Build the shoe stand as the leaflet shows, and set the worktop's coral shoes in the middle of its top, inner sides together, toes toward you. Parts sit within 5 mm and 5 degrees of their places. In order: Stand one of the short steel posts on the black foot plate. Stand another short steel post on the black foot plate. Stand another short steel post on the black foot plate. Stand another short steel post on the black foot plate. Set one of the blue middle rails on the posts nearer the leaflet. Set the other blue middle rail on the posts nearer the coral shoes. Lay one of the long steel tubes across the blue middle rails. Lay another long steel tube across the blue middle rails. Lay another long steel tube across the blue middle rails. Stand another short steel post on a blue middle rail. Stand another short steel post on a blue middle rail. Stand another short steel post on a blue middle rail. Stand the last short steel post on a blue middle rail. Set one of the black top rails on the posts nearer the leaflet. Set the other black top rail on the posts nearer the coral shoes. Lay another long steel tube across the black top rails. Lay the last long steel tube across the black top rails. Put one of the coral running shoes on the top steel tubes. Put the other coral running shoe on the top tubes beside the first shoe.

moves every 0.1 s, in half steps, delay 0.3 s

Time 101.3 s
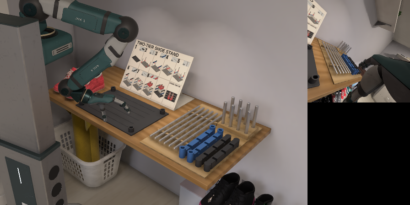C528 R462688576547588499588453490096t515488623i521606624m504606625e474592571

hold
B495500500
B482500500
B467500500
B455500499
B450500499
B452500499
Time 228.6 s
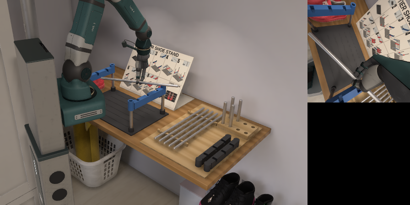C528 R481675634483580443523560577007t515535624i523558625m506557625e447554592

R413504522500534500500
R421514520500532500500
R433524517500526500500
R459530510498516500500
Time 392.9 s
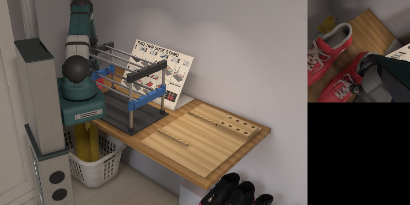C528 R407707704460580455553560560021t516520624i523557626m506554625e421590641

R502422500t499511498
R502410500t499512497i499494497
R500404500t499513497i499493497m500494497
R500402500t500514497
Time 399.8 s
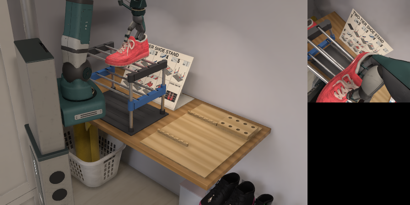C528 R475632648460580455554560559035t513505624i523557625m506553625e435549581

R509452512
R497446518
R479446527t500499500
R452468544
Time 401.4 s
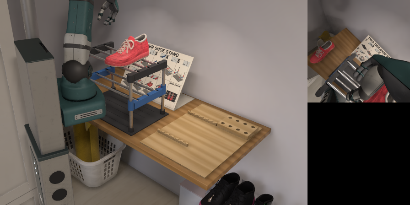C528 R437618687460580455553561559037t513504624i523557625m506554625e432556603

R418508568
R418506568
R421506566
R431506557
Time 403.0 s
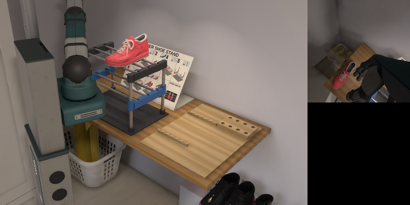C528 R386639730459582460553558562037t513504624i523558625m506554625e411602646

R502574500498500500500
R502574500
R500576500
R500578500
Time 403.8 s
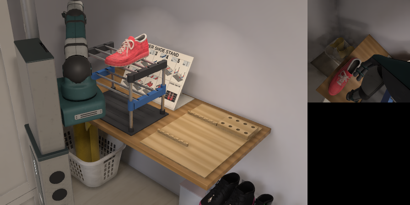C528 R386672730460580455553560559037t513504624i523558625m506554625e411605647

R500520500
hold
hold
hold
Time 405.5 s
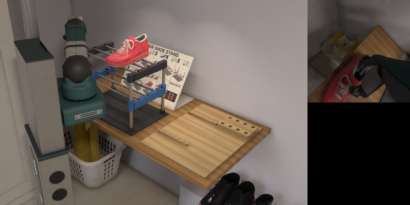C528 R384702729460580455553560560046t515516624i524577625m506577625e409616649

hold
Ri500501500
Rt500505500i500495500m500495500
hold
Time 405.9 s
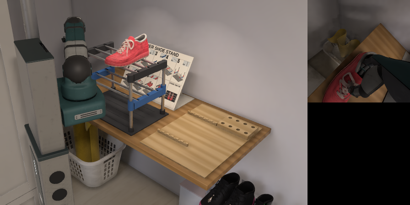C528 R383705727460580455553560560046t515516624i524577625m507577625e409615649

Rt500505500i500495500m500495500
Rt500499500i500495500m500495500
Ri500495500m500495500
Ri500495500m500494500
Ri500495500m500494500
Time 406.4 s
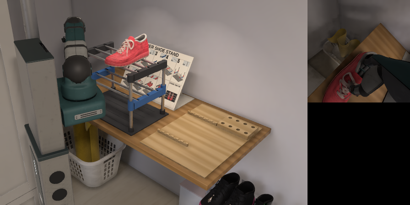C528 R383705727460580455553560560038t515519624i524572625m507572625e409615649

Ri500495500m500494500
Ri500495500m500494500
Ri500495500m499494500
Ri500494500m499494500
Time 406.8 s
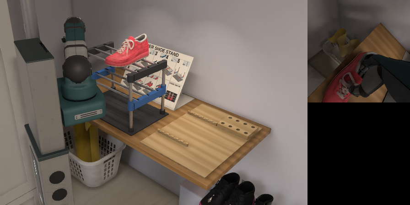C528 R383705727460580455553560560033t514518624i524566626m507565626e409615649

Ri500494500m500499499
Ri500494500
Ri500493499
Rt501505500i500498499m500498500
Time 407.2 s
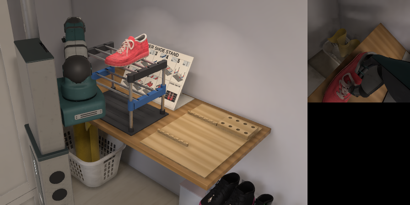C528 R383705727460580455553560560028t514517624i524560626m506559626e409615649

Rt501511499i499497498m499495499
Rt502515498i499495498m499493498
Rt501513498
Rt502510498
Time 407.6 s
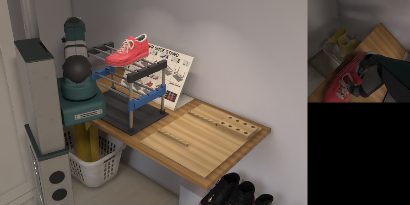C528 R383705727460580455553560560026t514518625i524558626m507560625e409615649

Rt502509498
Rt503510498i499496498
Rm499495497
hold
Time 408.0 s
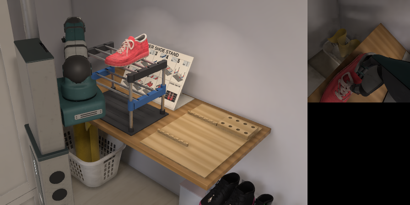C528 R383705727460580455553560560017t513524624i523554624m506557625e409615649

R500496500i500498499
R500484500
R500466500
R500442498t501508498m500496498
R500424498t500509498i499496499m500495498
R502412500
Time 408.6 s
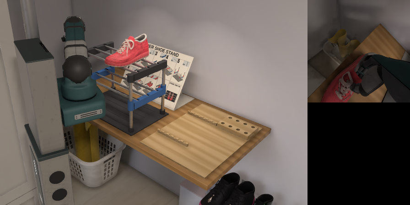C528 R383703727460580455553560560017t515524624i523555624m506557624e409614649

R502408500t500511498i499494499m500493498
R500406500m500492498
R500404500
R500404500t500512498i500493498m499491497
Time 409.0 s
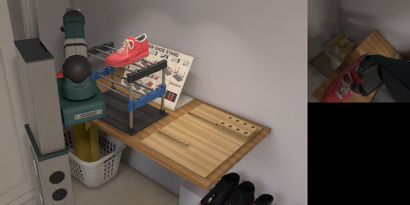C528 R383687727460580455553560560016t515525624i523555625m506557624e409606647

R500406498
R500406498t500514497i499493498
R500406498
R502408500
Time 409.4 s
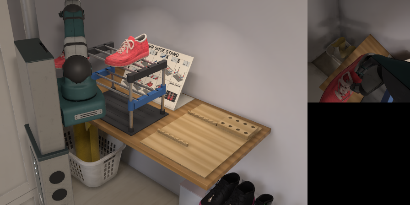C528 R383666727460580455553560560015t514524624i523553625m507556626e410599644

R502412500
R500416498504500500500
R500418496508500502500
R504418492512498503500
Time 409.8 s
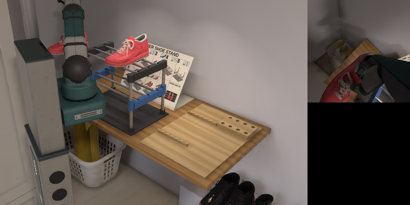C528 R383646727460580455553560560015t514524624i523552625m507556626e410598644

R509422490512498503500
R519434481502500500500
R532448470492500498500
R542472464488500497500i499495498m499491496
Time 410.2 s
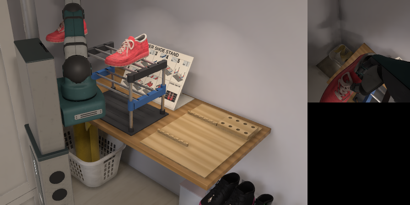C528 R383628727459582461552556564015t514524624i523552625m507556626e410598644

R550488459486498497500
R557494449
R563498447496498500500
R565500441
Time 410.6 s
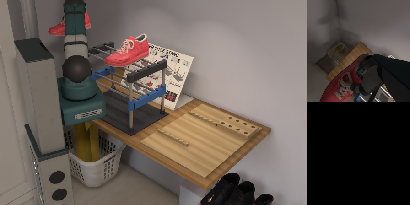C528 R390619720460581457552559562015t514524624i523552625m507556626e413590640

R565500441
R563500443500498500500
R563500445
R563500445
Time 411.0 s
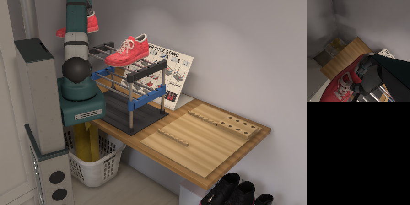C528 R404619708461580454552560560015t514524624i523552625m508555626e420571626

R565500445
R563500445500498500500
R563500445
R563500445498498500500
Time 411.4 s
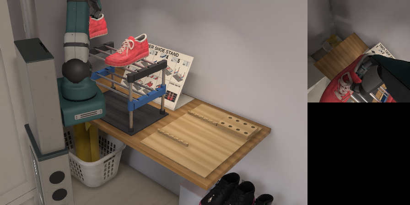C528 R418619696461580454552560561015t514524624i523552625m508555626e426560612

R563500445
R563500447500498500500
R563500445
R561502447500498500500
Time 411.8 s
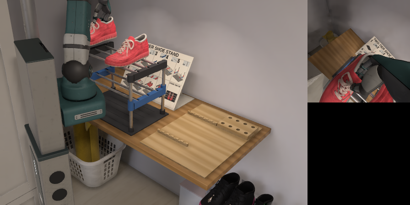C528 R432620684462580454551560561015t514524624i523552625m508555626e430554601

R557506451
R540516466498498500500
R519524483i500496499
R506518496
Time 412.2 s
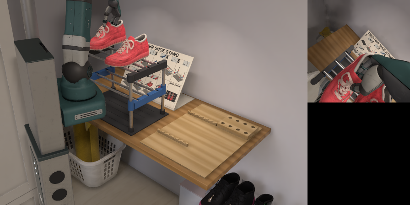C528 R445621672462580454550560562015t514524624i523552625m508555626e432551591

hold
hold
R500498498
hold
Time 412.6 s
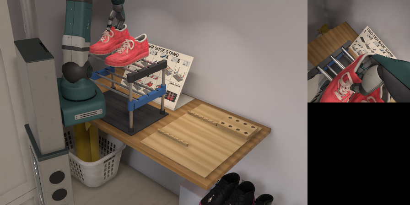C528 R449625669462580453550560562015t514524624i524552626m508555626e433550589

hold
R508508500500502500500
R514516499
R510520499
R504518500
R504514498
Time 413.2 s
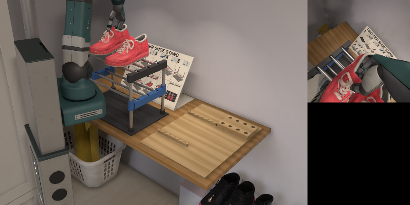C528 R450625669462580453550560562015t514524624i524552626m508555626e433551589

R506510494
R506506492
R506504494
Rt502515497m498490495
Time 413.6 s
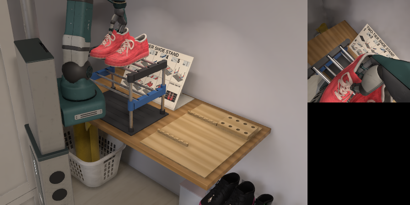C528 R452629668462580453550560562015t514524624i524552626m508555626e433551590

hold
hold
Rt499492500i500501500m500499500
Rt498488500i500501500m501500500
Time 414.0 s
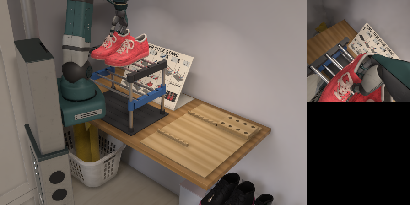C528 R453631667462580453550560562015t513524624i524551625m508556626e434551589

Ri500499500m500499500
R500500498t498488499i500499500m500500499
Rt499491500m499499500
Ri500501500
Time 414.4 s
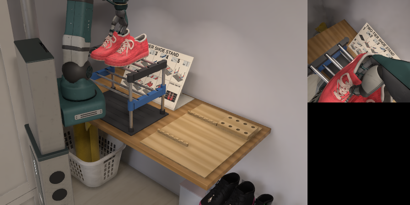C528 R453631667462580453550560562023t512516625i524552625m508556626e434551589

Rt499496500i500501500
hold
hold
R502502502
R504502506
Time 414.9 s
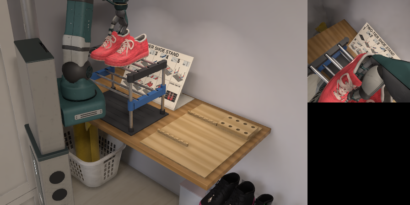C528 R453631667462580453550560562034t510505624i524552625m508556627e434551589

R508498508
R509492511m500501500
R511486511
R511478513i500499500
R511470511
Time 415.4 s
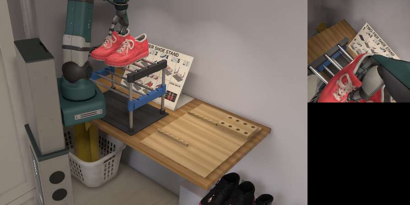C528 R454631668462580453550560562034t510504624i524552625m507555627e434551591

R509460511t501500500
R508452508t501499500
R506448506
R504456504t500499500
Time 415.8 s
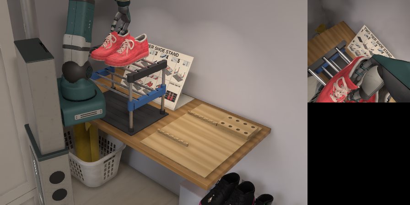C528 R456626671462580453550560562035t510504624i524551625m507556627e435552592

R502468502
R500482500
hold
hold
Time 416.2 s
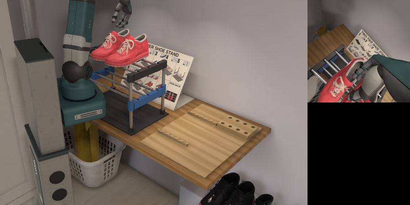C528 R457616672462580453550560562035t510504624i524551625m507556627e435552593

hold
R504482496t505511500i500524501m499521499
R511462489i502527500
R524462471i500522500m499518499
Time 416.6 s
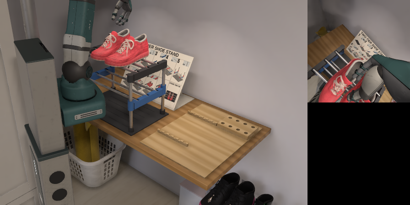C528 R457614672462580453550560562035t510503624i524551625m507556627e435552593

R536470454i499511499
R545476446
R547482444
R547486444
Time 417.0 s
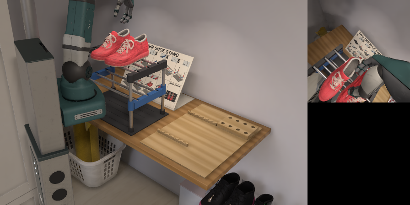C528 R461607668462580453550560562048t515513624i525576626m507577626e436551591

R547486444500500500500
R545486444
R545486444
R545486444
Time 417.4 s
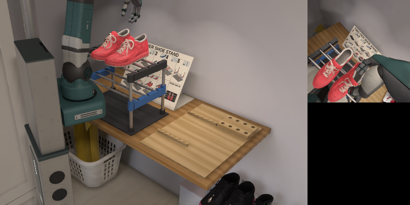C528 R471603656462580453551560562050t515514624i524579625m506579626e435550584

R543486448
R534488460
R524492471
R513496485
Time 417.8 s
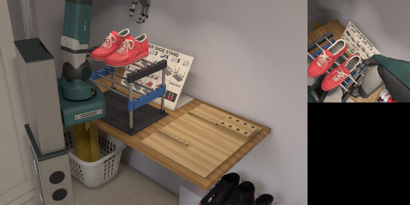C528 R481600644462580454551560562050t515514624i524579625m506579626e435549578

hold
hold
hold
hold
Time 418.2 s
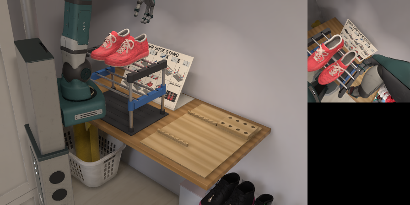C528 R486598638462580454551560562050t515514624i524579625m506579626e434548576

hold
hold
hold
hold
